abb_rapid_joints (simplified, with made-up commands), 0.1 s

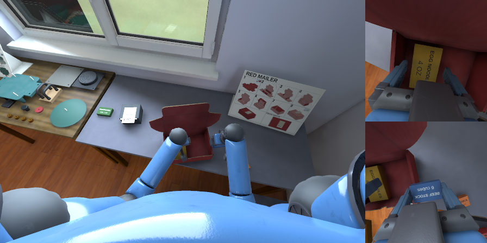R joints -1 -12 123 1 -97 -4, 404 -206 123, 24 2 -97, 8 -100 0, 73. L joints -36 0 101 -10 -90 40, 426 9 70, 26 2 -97, 8 -100 0, 94. Torso joints 717. Base. Head -2 59. Camera 97 -2 867, 51 -2 -86, -4 -100 0
T_ROB_R: MoveAbsJ [-1.0,-12.0,123.3,0.8,-97.3,-3.6], v10, fine, tool0;
T_ROB_R: g_MoveTo 73.2;
T_ROB_L: MoveAbsJ [-36.2,0.3,101.3,-9.7,-90.1,39.8], v10, fine, tool0;
T_ROB_L: g_MoveTo 94.0;
Set_torso [716.9];
Set_base [0.0,0.0,0.0];
Set_head [-2.3,59.3];

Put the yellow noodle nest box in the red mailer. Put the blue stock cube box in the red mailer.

T_ROB_R: MoveAbsJ [-11.0,-11.2,123.1,-1.2,-99.9,5.9], v400, fine, tool0;
T_ROB_R: g_MoveTo 71.3;
T_ROB_L: MoveAbsJ [-34.7,0.0,107.7,-9.5,-96.3,39.8], v300, fine, tool0;
T_ROB_L: g_MoveTo 91.0;
Set_base [0.0,0.1,0.0];
